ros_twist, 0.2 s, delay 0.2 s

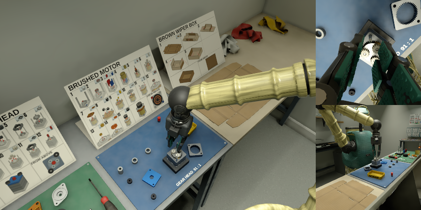R 550 -129 122, 1 0 -100, -78 -62 -1, 24. Camera 113 147 890, 61 -28 -74, -40 -92 1

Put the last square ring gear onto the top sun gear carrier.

twist: {linear: {x: -0.010, y: -0.073, z: 0.072}, angular: {x: 0.01, y: -0.01, z: 1.60}}
gripper: {position: 0.069}
